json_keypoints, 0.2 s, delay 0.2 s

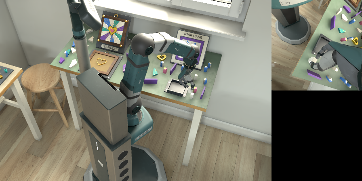R 425 -76 864, 15 -58 -80, -19 77 -60, 1, tips 20 34 123, 19 59 109, 6 40 64. Base. Camera -520 -737 2108, 42 51 -75, 76 -64 0
{"arm": {"points": [406.5, -6.2, 959.4, 426.9, -84.3, 870.0, 423.0, -68.3, 857.5], "thumb": [20.3, 33.9, 123.3], "index": [18.6, 59.2, 108.5], "middle": [5.6, 40.1, 64.0]}, "base": [0.0, 0.0, 0.000]}

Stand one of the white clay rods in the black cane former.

{"arm": {"points": [365.5, 21.4, 958.1, 400.2, -50.6, 868.1, 393.3, -36.1, 856.0], "thumb": [20.6, 38.2, 121.8], "index": [18.9, 57.1, 107.7], "middle": [5.7, 40.1, 63.9]}}
